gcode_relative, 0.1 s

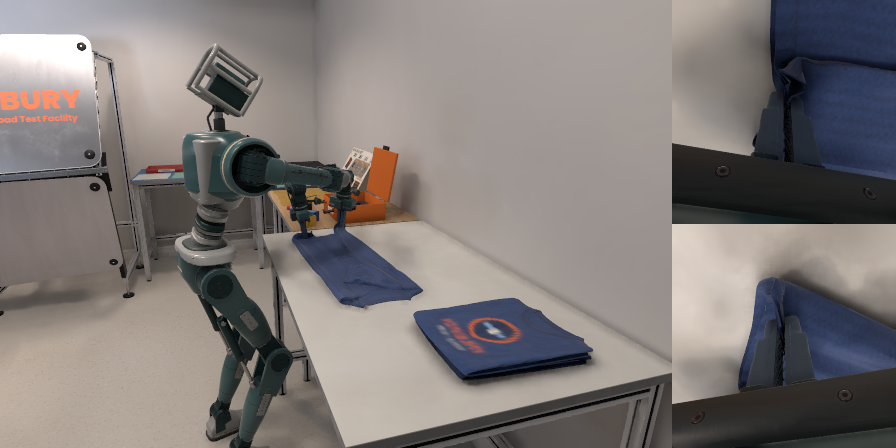R 541 41 55, -7 8 -99, 43 -90 -10, 4. L 380 74 25, 15 2 -99, -26 -96 -6, 4. Base. Camera -433 -1458 581, 51 81 -28, 84 -54 -1

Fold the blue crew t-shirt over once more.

T1 G91 G1 X1.0 Y-0.3 Z4.3 A-0.1 B-0.9 C0.0 S5.7
T2 G91 G1 X0.0 Y0.0 Z0.0 A0.0 B0.0 C0.0 S0.0
